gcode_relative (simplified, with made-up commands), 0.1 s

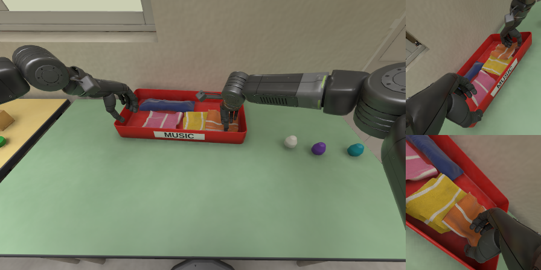R 620 -88 55, -16 -5 -99, 99 -1 -16, 35, tips 15 21 124, 21 72 125, 4 72 125, -13 73 122, -27 74 109. L 546 240 176, 1 -8 -100, -88 47 -5, 35, tips 15 -22 124, 21 -72 125, 4 -72 125, -13 -73 122, -27 -75 109. Base. Head 0 40. Camera 140 1 515, 68 0 -73, 0 -100 0

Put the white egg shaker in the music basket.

T1 G91 G1 X0.4 Y-2.0 Z11.9 A0.2 B-1.1 C0.0 S37.5
T1 M100 (thumb) -0.2 -2.1 0.0
T1 M100 (index) 0.0 1.1 0.0
T1 M100 (middle) 0.0 1.1 0.0
T1 M100 (ring) 0.0 1.1 0.0
T1 M100 (little) 0.0 1.5 0.0
